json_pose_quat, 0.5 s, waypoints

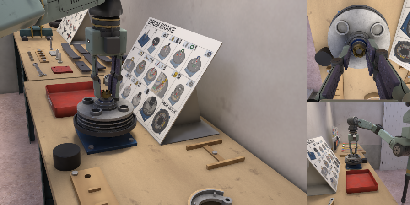R 622 47 139, 0 0 -100, 91 42 0, 29. Base. Camera 672 -670 410, 9 92 -39, 100 -7 7
{"arm": {"position": [0.622, 0.047, 0.139], "rotation": [0.000, 0.537, 0.843, -0.001], "gripper": 0.029}, "base": [0.000, 0.000, 0.000]}

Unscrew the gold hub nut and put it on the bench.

{"arm": {"rotation": [-0.001, 0.916, 0.400, -0.001]}}
